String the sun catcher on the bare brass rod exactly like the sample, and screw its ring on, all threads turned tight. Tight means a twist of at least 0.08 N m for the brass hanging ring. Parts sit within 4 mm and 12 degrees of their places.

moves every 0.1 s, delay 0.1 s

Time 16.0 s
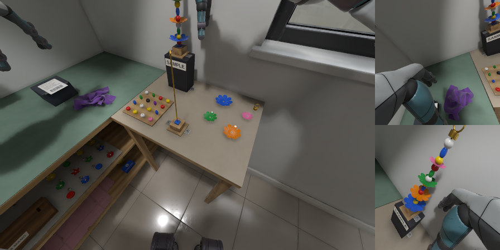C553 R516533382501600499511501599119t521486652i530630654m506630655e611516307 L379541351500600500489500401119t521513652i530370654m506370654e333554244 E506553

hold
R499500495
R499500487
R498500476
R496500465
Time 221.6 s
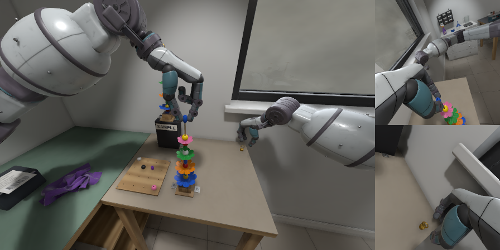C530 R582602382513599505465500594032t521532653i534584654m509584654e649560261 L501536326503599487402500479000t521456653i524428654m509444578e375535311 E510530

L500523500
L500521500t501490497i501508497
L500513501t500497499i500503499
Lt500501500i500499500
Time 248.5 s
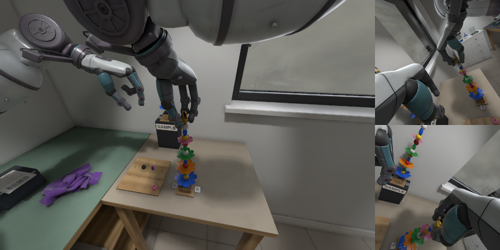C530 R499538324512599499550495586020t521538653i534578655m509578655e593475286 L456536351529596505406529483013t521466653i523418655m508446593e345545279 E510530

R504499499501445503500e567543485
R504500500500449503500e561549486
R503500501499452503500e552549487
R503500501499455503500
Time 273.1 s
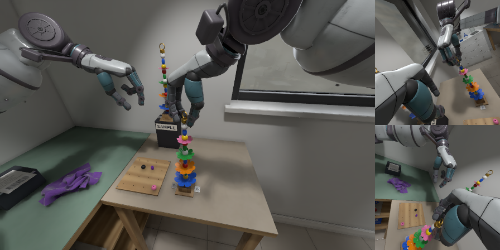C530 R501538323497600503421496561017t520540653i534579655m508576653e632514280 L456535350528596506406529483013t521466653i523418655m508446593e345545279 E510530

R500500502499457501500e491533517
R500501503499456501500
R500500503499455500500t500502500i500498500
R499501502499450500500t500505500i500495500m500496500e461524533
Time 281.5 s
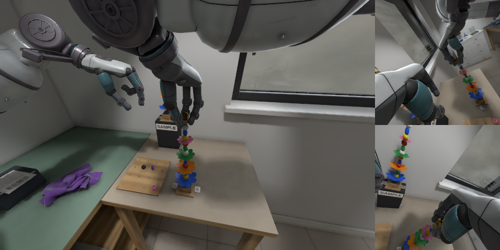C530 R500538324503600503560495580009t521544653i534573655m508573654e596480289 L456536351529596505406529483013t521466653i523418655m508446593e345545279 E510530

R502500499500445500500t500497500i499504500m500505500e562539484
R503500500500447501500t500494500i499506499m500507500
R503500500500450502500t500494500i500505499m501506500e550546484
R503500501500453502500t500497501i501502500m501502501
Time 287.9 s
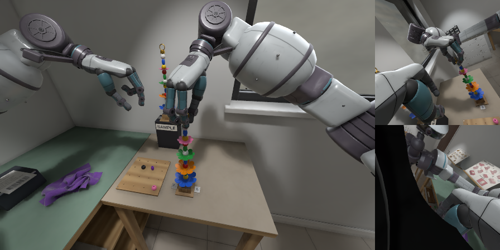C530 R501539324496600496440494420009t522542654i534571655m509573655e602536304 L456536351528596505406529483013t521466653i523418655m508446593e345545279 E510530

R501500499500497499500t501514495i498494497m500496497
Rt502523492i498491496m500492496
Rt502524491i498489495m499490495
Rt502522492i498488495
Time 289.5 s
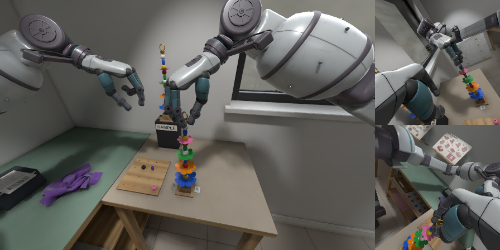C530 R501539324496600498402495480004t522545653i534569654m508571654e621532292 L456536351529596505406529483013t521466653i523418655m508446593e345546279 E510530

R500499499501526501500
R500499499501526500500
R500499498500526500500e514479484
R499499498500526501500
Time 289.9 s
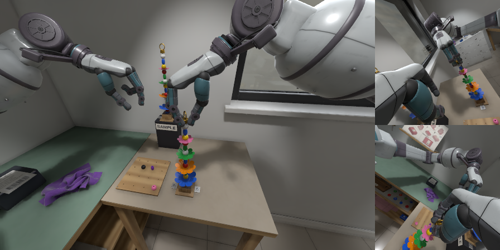C530 R501539324496600500402496518004t522545653i534569654m508571654e629525285 L456536351529596505406529483013t521466653i523418655m508446593e345545279 E510530

R500499499501526501500
R500499499501526500500
R500499499500526500500e501474491
R499499499500526500500
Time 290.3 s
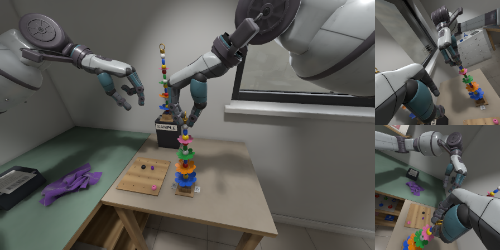C530 R501539324496600502419496558004t522545653i534569654m508571654e632513279 L456536351528596505406529483013t521466653i523418655m508446593e345545279 E510530

R499499499501526500500
R498500499501526500500
R499500499500526500500
R499500499500526500500e484475503
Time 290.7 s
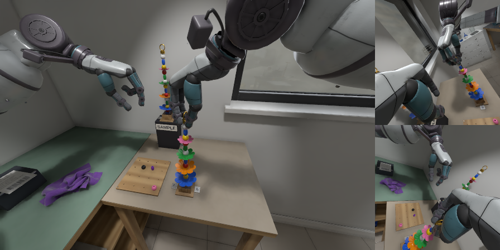C530 R501539324497600504443495582004t522545653i534569654m508571654e630506278 L456536351528596505406529483013t521466653i523418655m508446593e345546279 E510530

R499500499500526499500
R499500499500526499500
R498499500500526499500
R498499500500526499500e473473507
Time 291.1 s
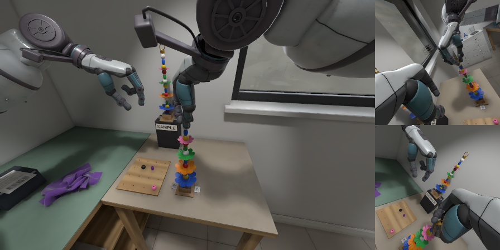C530 R501539323498600504479495598004t522545653i534569654m508571654e623496280 L456536351528596505406529483013t521466653i523418655m508446593e345545279 E510530

R498499500500525499500
R499500500500525499500
R499500499500526499500
R499500500500526499500e468479507
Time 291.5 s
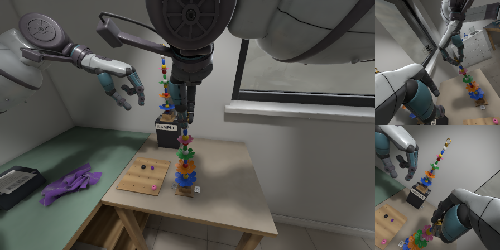C530 R501539323500600505517495598004t522545653i534569654m508571654e612487283 L456536351528596505406529483013t521466653i523418655m508446593e345545279 E510530

R498500500499526499500
R498500500499526499500
R498500500499526499500
R499500500500526499500e471488506
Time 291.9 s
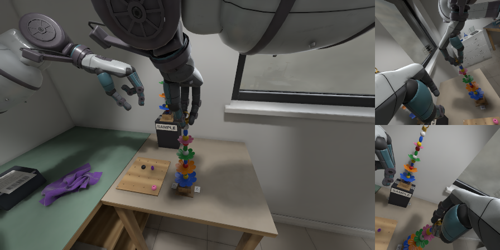C530 R500539323502600504553495585004t522545653i534569654m508571654e599480287 L456536351528596505406529483013t521466653i523418655m508446593e345545279 E510530

R499500500500523499500
R499500500499514499500
hold
hold
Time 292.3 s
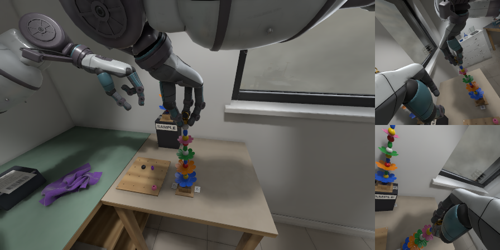C530 R500539323504600503576495564004t522545653i534569654m508571654e590476289 L456536351528596505406529483013t521466653i523418655m508446593e345545279 E510530

R501500499500500500500
hold
hold
hold
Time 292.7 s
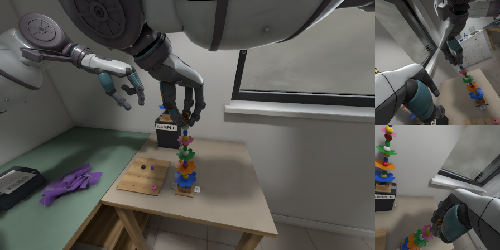C530 R500539323504600503577495564004t522545653i534569654m508571654e589476289 L456536351528596505406529483013t521466653i523418655m508446593e345545279 E510530

Rt501521492i497488495m500491496
hold
R501500500
hold
hold
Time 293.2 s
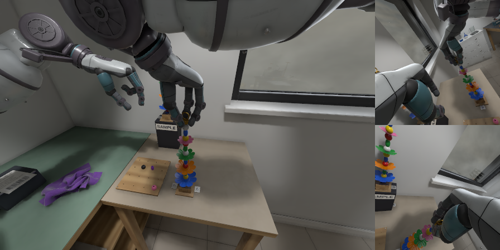C530 R500539323504600503577495564004t521545653i534568654m509571654e589476289 L456536351528596505406529483013t521466653i523418655m508446593e345545279 E510530

R500499500500499500500t502520493
R500499500500496500500t501510497i498495498m500496498
R500500500500490500500t499500500i500501500m500500501
R501500500500475500500t500499500m500501500e526508494
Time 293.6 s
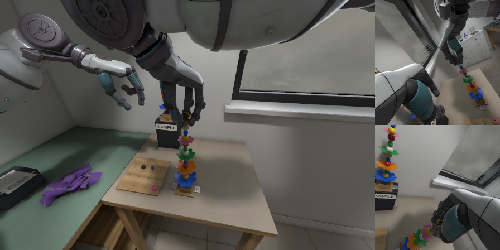C530 R500539323504600503574495567005t522545653i534569654m509572654e590477289 L456536351529596505406529483013t521466653i523418655m508446593e345545279 E510530

R502500499500459501500
R503499498500449501500t500500499i500500499m500501499e558527485
R504500499500446501500t500499500i500501500m500502500
R503499500501448501500t499495500i500505500m500506500e560542483
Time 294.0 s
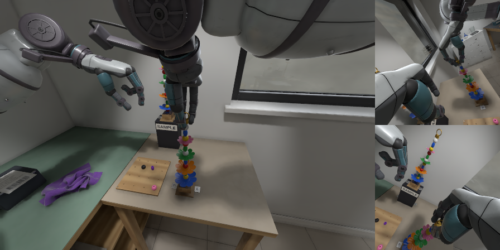C530 R501539323502600504521496598009t522543653i535571654m509573654e606483285 L456536351529596506406529483013t521466653i523418655m508446593e345545279 E510530

R502499500501451502500t499494500i500508500m500507500
R501499500500453502500i499506500m500505500e542543486
R502500501500455501500t500499500m500500501
R502500502500457501500i499500500
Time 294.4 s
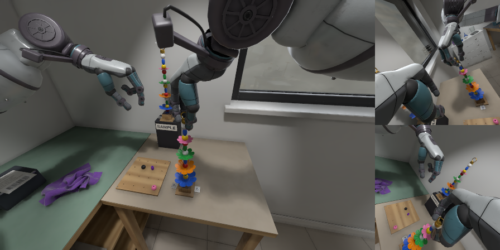C530 R501538323499600504452496587022t521537653i534578654m509580654e626500279 L456536351529596506406529483013t521466653i523418655m508446593e345545279 E510530

R501500502499458502500
R501500502499459502500e505534506
R501501502499458501500
R500500502499457500500
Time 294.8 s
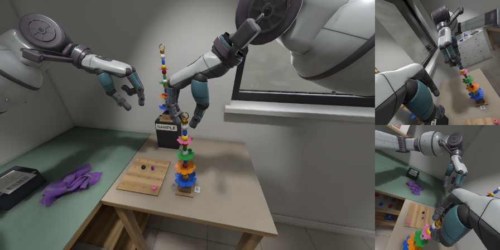C530 R502539324496600502407495535020t521538653i534578654m509578655e632520281 L456536351528596506406529483013t521466653i523418655m508446593e345546279 E510530

R499501502499456500500
R499501503499453500500t500502500i500498500m501497499e470527529
R499501502499448500500t500505500i500496500m501494499
R498500502499443499500i500496500m500495500e446517538
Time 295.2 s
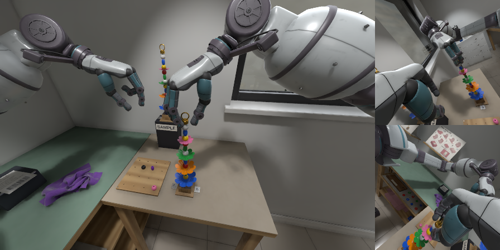C530 R502539324495600500403495477018t521539653i534577654m509577654e624529289 L456536351528596505406529483013t521466653i523418655m508446593e345545279 E510530

R497500502499441499500t500504500i500496500m500496500
R497500501499448499500t500504500i500496500m499500500e444503530
R498500500499470499500t500502500i500499500m500499500
R500499499499490498500t501510497i499496498m500496498
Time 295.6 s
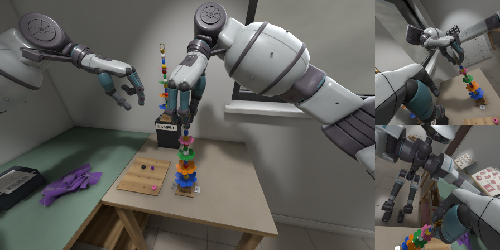C530 R501539324496600495449494414010t522543654i534573655m509573654e600535304 L456536350528596505406529483013t521466653i523418655m508446593e345545278 E510530

Rt502518494i498492497m500491496
Rt502521492i498490496m499489495
hold
R499499500500504500500t501520492i498489496m499489495
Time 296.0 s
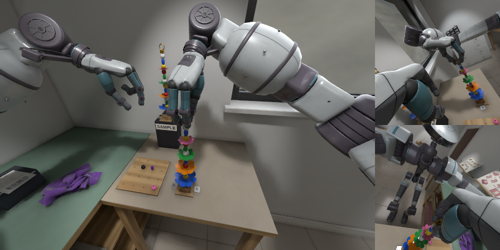C530 R501539324497600495450494414005t522546652i534572654m509571654e599535305 L456536351528596506406529483013t521466653i523418655m508446593e345545279 E510530

R500499500500514500500
R501499499500522500500
R502499499500526500500e529496485
R501499499500526500500
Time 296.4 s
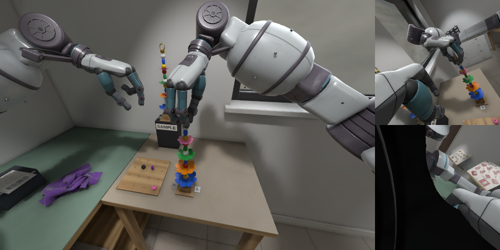C530 R501539324497600496431495427005t522546652i534572654m509571654e604535303 L456536351529596505406529483013t521466653i523418655m508446593e345545279 E510530

R501499499500526501500
R501499499500526501500
R501499499500526501500e528491481
R501499499501526501500
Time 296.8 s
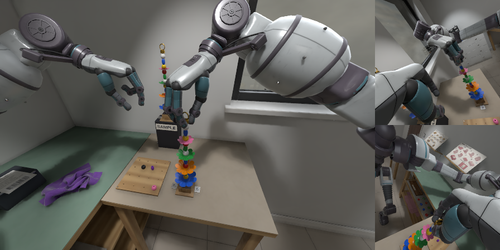C530 R501539324496600497409495459005t522546652i534572654m509571654e615533296 L456536351529596505406529483013t521466653i523418655m508446593e345545279 E510530

R501499499501527501500
R500499499500527501500
R500499499500526501500
R500499499500526501500e518482482
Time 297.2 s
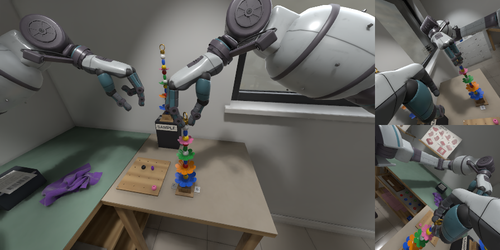C530 R501539324495600499400495497005t522546652i534572654m509571654e625529289 L456536351529596505406529483013t521466653i523418655m508446593e345546279 E510530

R500499498500526501500
R500499498501526500500
R500498498501526500500
R500499498500526500500
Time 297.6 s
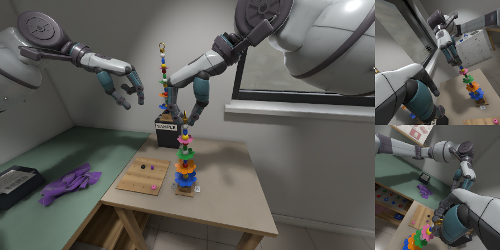C530 R501538323496600501406496534005t522546652i534572654m509571654e631520282 L456535350529596506406529483013t521466653i523418655m508446593e345545279 E510530

R500499499500526501500e503476489
R499499499501526500500
R499499499501526500500
R499499499500526500500
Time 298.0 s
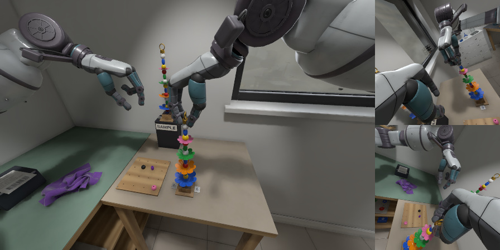C530 R501539323496600503426495568005t521546652i534571654m509571654e633511277 L456536351528596505406529483013t521466653i523418655m508446593e345545279 E510530

R499500499500526500500
R499500499501526500500e485473501
R499499499500526499500
R499499499500526499500
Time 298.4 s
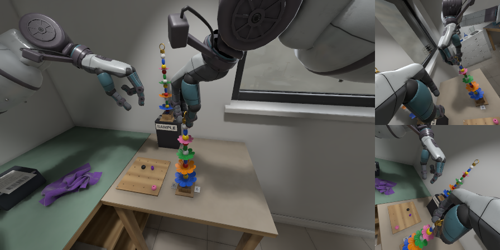C530 R501539323497600504457495590005t518546652i534571654m509572654e629502277 L456536351528596505406529483013t521466653i523418655m508446593e345545279 E510530

R499500500500526499500
R499500500500524499500
R499499500500517499500
R500499500500511499500e487496508
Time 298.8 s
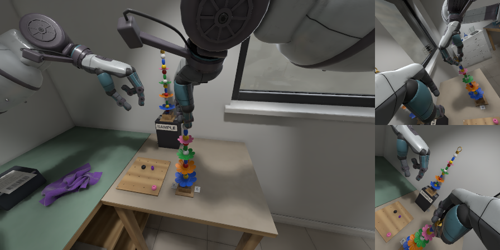C530 R501539323499600505493495600004t515547651i534570653m509572654e619491281 L456536351528596505406529483013t521466653i523418655m508446593e345545279 E510530

R500500499500509499500t509520494i498493498e488502510
R500500500500509500500
R500500500500509500500
R500500500500511499500
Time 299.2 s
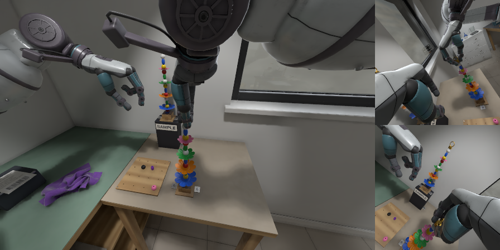C530 R501539323500600505505495600004t515547652i534570654m509572654e616491283 L456536351528596505406529483013t521466653i523418655m508446593e345545279 E510530

R499500499500518499500
R498500500499524500500e473481507
R498500500499526499500e469475504
R499500500500526499500
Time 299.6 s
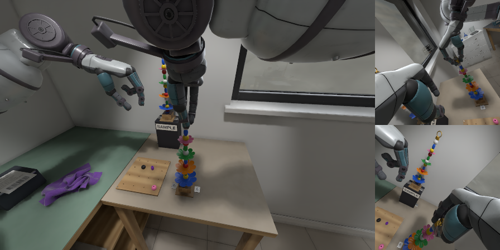C530 R501539323501600504537496593004t515547652i534569654m509573654e605483286 L456536351528596505406529483013t521466653i523418655m508446593e345545279 E510530

R499500500500526499500t510520493m499487494
R499500500500524499500e473487506
R501500500500493500500
Rt510518494i498493497m499488495
